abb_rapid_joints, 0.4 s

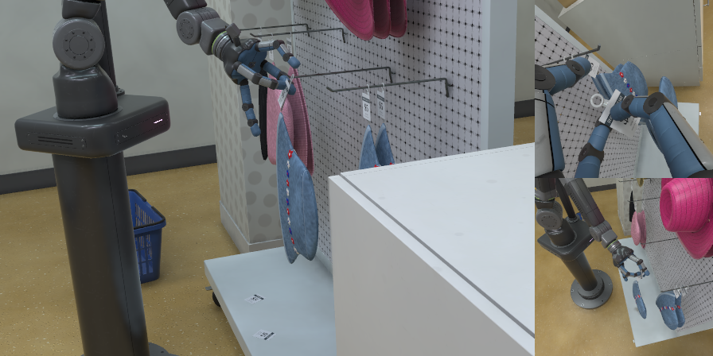R joints -44 14 -44 135 -163 27 -9, 574 -35 938, 87 -19 -45, -47 -6 -88, 150, tips 0 -57 147, -8 -1 132, 0 113 129, -19 1 151. Camera 1366 -1437 1298, -49 81 -32, 87 49 -7
MoveAbsJ [-44.0,14.0,-43.8,134.5,-163.5,26.9,-9.4], vmax, fine, tool0;
g_MoveTo 150.1;
Set_thumb [0.0,-57.0,146.8];
Set_index [-8.4,-0.8,131.7];
Set_middle [0.0,113.5,129.1];
Set_ring [-19.1,1.3,151.0];

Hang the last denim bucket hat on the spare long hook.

MoveAbsJ [-15.6,11.5,-17.3,132.4,-164.8,26.6,-16.1], vmax, fine, tool0;
Set_thumb [0.0,-57.2,146.7];
Set_index [-9.4,-1.1,131.1];
Set_middle [0.0,114.6,127.9];
Set_ring [-14.2,0.8,149.5];
